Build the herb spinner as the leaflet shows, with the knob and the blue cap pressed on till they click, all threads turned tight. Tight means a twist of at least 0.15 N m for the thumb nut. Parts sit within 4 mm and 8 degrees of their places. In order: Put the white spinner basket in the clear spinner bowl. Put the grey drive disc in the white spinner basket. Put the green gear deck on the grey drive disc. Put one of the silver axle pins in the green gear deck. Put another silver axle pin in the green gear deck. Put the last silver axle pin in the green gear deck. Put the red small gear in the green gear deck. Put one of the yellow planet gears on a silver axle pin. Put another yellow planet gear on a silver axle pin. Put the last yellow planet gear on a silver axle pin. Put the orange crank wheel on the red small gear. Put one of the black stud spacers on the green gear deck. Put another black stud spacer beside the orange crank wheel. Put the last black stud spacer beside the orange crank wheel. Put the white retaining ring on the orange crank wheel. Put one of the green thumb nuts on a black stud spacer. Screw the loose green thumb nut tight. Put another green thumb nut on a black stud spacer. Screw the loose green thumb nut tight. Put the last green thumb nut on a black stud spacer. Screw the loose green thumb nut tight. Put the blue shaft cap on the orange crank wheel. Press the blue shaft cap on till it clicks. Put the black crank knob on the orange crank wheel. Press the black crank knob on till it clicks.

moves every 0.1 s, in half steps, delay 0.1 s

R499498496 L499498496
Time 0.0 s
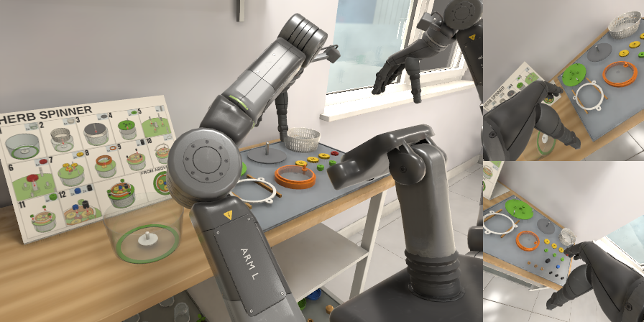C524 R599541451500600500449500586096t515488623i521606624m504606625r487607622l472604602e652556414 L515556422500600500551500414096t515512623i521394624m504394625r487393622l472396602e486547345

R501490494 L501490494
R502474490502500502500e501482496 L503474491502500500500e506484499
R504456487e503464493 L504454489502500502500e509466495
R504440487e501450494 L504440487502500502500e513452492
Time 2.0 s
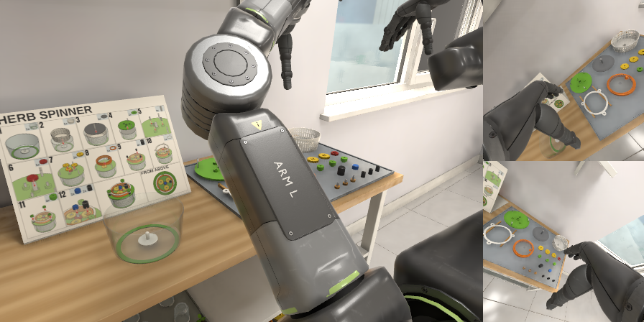C524 R598512451500600500449500586096t515488623i521606624m504606625r487607622l472604602e650527411 L515528422500600500551500414096t515512623i521394624m504394625r487393622l472396602e494519340

B502499507
B504499518
B507498532
B510497543
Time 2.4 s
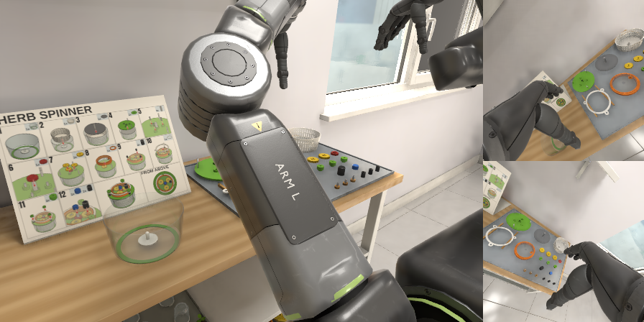C524 R591512453500600500445500583096t515488623i521606624m504606625r487607622l472604602e644527416 L509528420500600500555500417096t515512623i521394624m504394625r487393622l472396602e492519337

B512496552
B514496561
B515496569
B516495572
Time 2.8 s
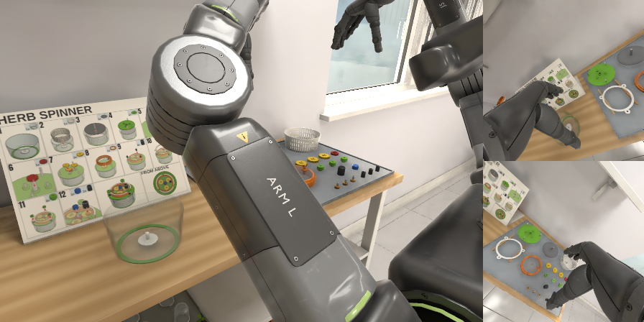C524 R566512457500600500432500574096t515488623i521606624m504606625r487607622l472604602e628527426 L490528412500600500567500426096t515512623i521394624m504394625r487393622l472396602e487519329

B517495574
B518495576
B517496575
B516496571
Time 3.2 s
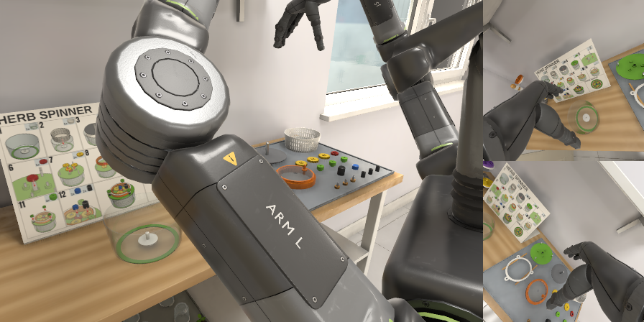C524 R529512456500600500417500556096t515488623i521606624m504606625r487607622l472604602e598527440 L466528395500600500582500443096t515512623i521394624m504394625r487393622l472396602e482519313

B515496563
L503496495500500500500 B513496557
B511497548
L504498497 B508497536
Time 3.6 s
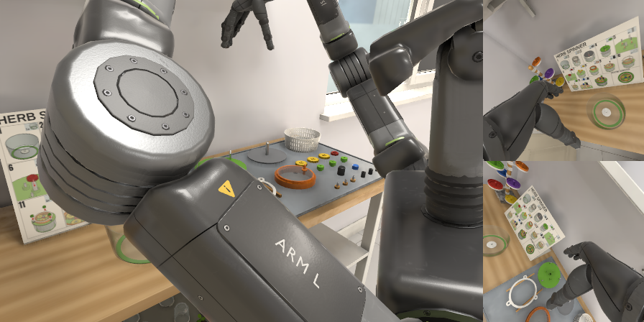C524 R500512448500600500408500540096t515488623i521606624m504606625r487607622l472604602e568527446 L449528376500600500592500460096t515512623i521394624m504394625r487393622l472396602e480519299

B505498524
B503499512
hold
hold
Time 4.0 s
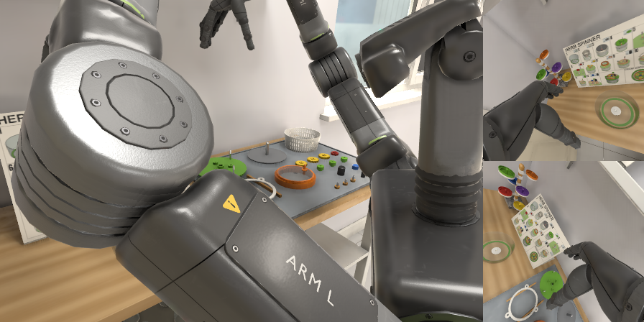C524 R491512445500600500406500534096t515488623i521606624m504606625r487607622l472604602e556527447 L445528370500600500594500466096t515512623i521394624m504394625r487393622l472396602e480519293

hold
hold
hold
hold
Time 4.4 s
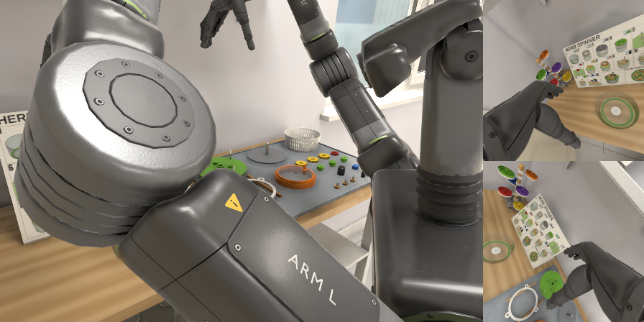C524 R491512445500600500406500534096t515488623i521606624m504606625r487607622l472604602e556527447 L445528370500600500594500466096t515512623i521394624m504394625r487393622l472396602e480519293

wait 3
R501498496498500502500
R501498496494502503500
R501500494491504505500
R501500494489504508500e511506508
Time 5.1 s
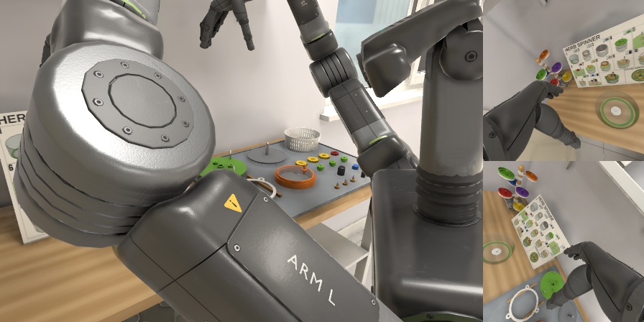C524 R490512445499600499406500534096t515488623i521606624m504606625r487607622l472604602e556528447 L445528370500600500594500466096t515512623i521394624m504394625r487393622l472396602e480519293

R503500491485506508500
R502500490479508509500e518510511
R502500488474508512500e521514515
R504502485470510513500e527518518
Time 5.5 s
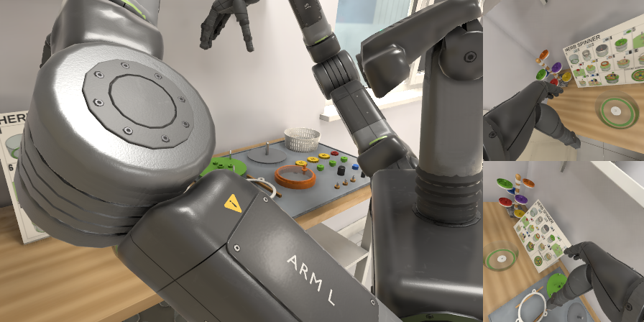C524 R490513443492599486408498539096t515488623i521606624m504606625r487607622l472604602e560530450 L445528370500600500594500466096t515512623i521394624m504394625r487393622l472396602e480519293

R506500485466512513500e527520518
R507500483462512514500e531522519
R511498480455512513500e534528521
R515496477449512512500e536528521
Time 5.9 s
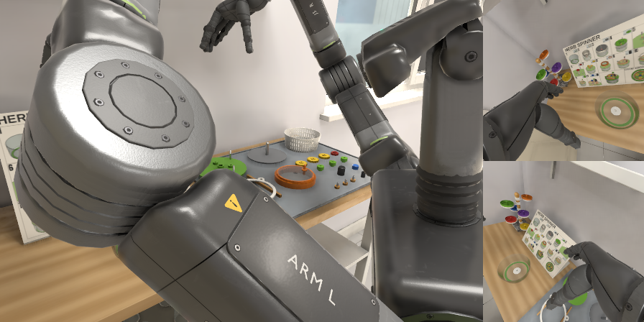C524 R490513440482593466411500546096t515488623i521606624m504606625r487607622l472604602e565533453 L445528370500600500594500466096t515512623i521394624m504394625r487393622l472396602e480519293

R516494475443514511500e540530520
R520492475438516508500e544534520
R524488472432516505500e547538519
R528486473428514503500e546542519
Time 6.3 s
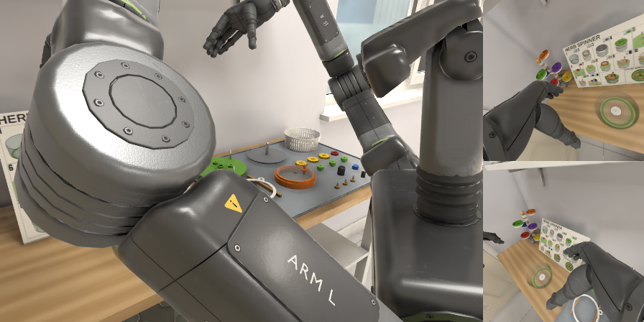C524 R493512435471572437416512552096t515488623i521606624m504606625r487607622l472604602e573539457 L445528370500600500594500466096t515512623i521394624m504394625r487393622l472396602e480519293

R534482474421512500500e551544516
R537480478416512495500e553546514
R541474479409510490500e554544510
R546470483402506485500e558548507
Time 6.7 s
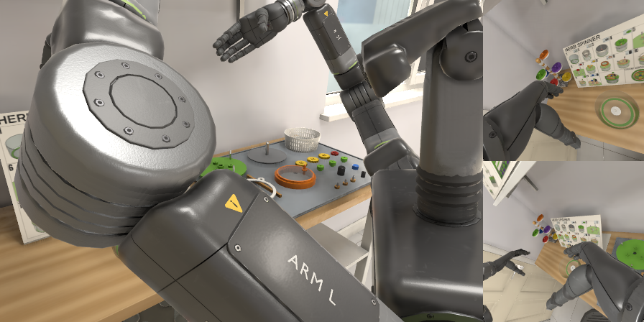C524 R499508429463530412420539546096t515488623i521606624m504606625r487607622l472604602e583548460 L445528370500600500594500466096t515512623i521394624m504394625r487393622l472396602e480519293

R551464490394502480500
R553456500385496477500
R550450510381490478500
R544442525380484480500
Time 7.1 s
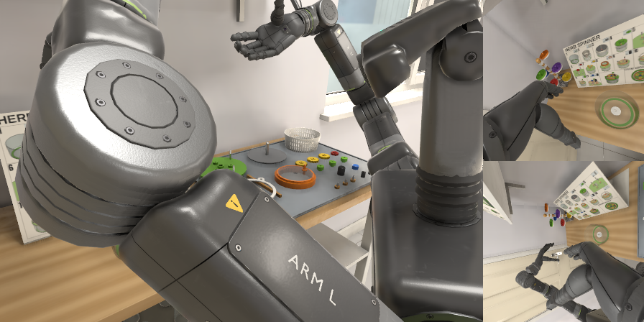C524 R508498427461467414428569506096t515488623i521606624m504606625r487607622l472604602e594558461 L445528370500600500594500466096t515512623i521394624m504394625r487393622l472396602e480519293

R535436545384480484500
R525434567387478489500
R510436588392482495500
R495446610394488496500
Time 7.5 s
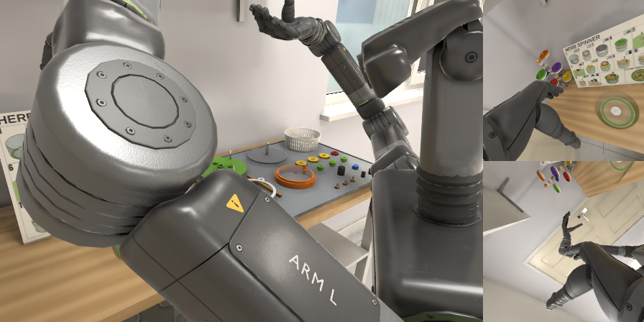C524 R516483440463413467441550437096t515488623i521606624m504606625r487607622l472604602e603567460 L445528370500600500594500466096t515512623i521394624m504394625r487393622l472396602e480519293

R480464629398496496500
R465488641401502491500
R452516647402506485500
R444546646406508478500
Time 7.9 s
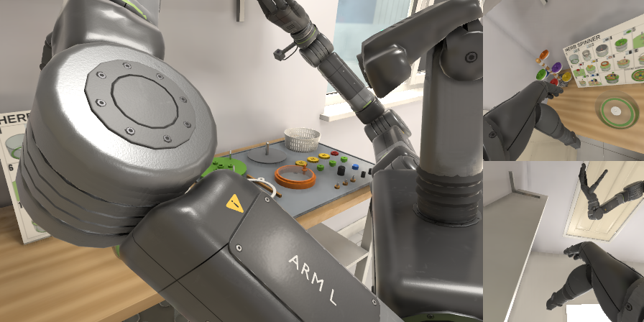C524 R511478470459414530443498418096t515488623i521606624m504606625r487607622l472604602e603568460 L445528370500600500594500466096t515512623i521394624m504394625r487393622l472396602e480519293

R438578635409508472500
R438606621410506466500
R440632607408504458500
R451650587410502453500
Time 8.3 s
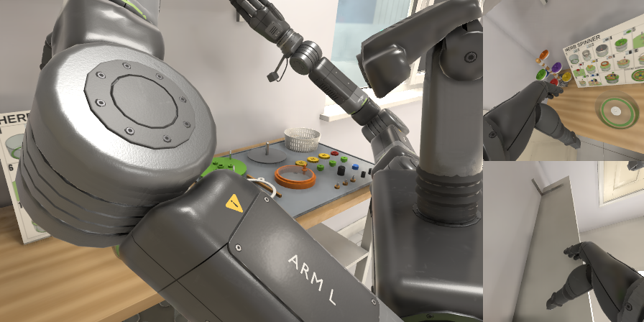C524 R498497499448459575436461434096t515488623i521606624m504606625r487607622l472604602e601568461 L445528370500600500594500466096t515512623i521394624m504394625r487393622l472396602e480519293

R467654564416500452500
R492650550420504456500
R518636540423508461500
R542616536426514467500
